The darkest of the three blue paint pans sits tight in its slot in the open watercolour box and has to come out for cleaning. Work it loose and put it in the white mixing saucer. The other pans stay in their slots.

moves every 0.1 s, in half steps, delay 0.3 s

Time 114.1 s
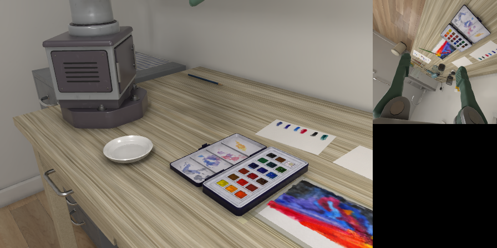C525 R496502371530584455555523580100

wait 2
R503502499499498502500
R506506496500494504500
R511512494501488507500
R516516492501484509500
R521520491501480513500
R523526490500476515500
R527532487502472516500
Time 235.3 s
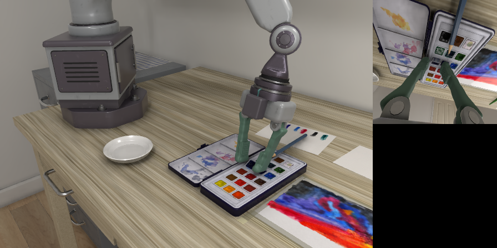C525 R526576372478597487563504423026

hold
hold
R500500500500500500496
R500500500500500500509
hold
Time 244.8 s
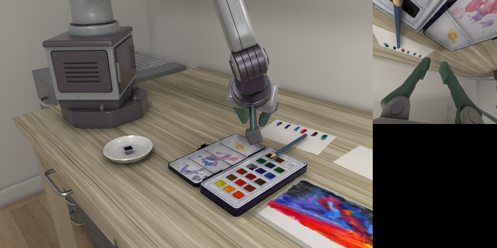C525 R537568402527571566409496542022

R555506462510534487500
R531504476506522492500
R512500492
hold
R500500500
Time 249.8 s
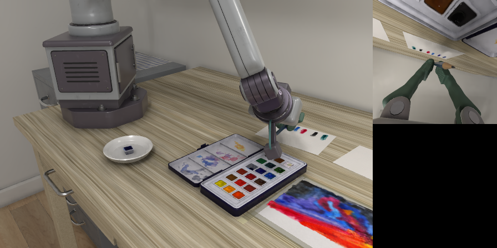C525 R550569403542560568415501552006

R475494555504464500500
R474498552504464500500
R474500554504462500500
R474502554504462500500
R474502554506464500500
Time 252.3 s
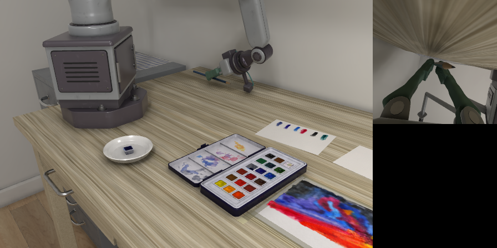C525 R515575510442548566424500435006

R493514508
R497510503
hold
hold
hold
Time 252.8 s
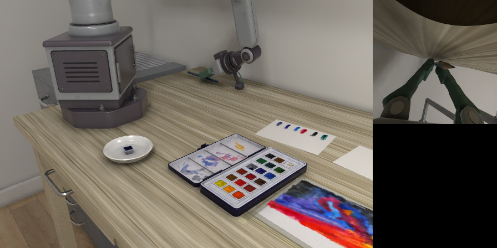C525 R512578517443549566424500434006

R500500500498500499520
hold
R500500500500500500500
hold
hold
hold
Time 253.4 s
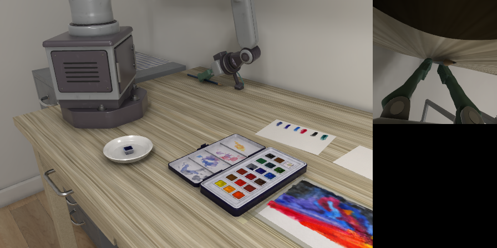C525 R512579517443549566424500435026

R512486487502500501514
R522476472
R530476452502502501500
R533482436503504503500
R532486422503506503500
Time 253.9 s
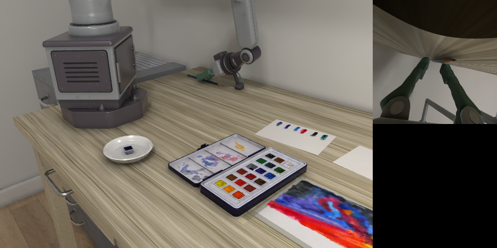C525 R513577515443548566424500435036

R528490421501504503500
R524492432
R518496447500502500500
R508498469
hold
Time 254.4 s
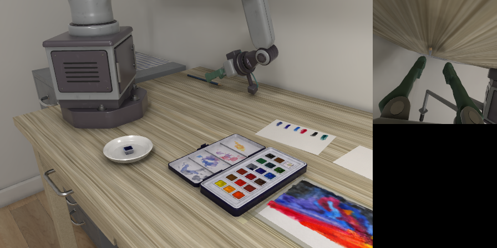C525 R521573496444546569422500437040

R500500500
hold
hold
R500500500
hold
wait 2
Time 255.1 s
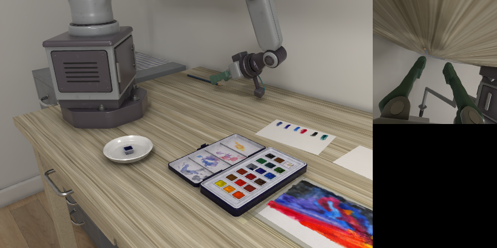C525 R523572491445546569422500438040

hold
hold
hold
hold
hold
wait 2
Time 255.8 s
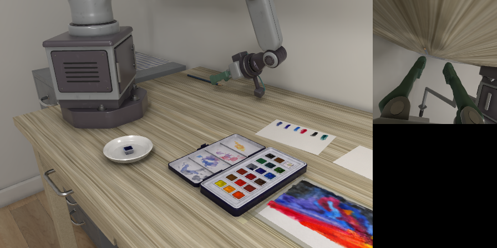C525 R523572491445546569422500438040

hold
hold
hold
hold
hold
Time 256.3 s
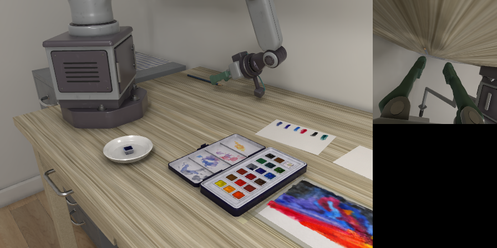C525 R523572491445546569422500438040

done
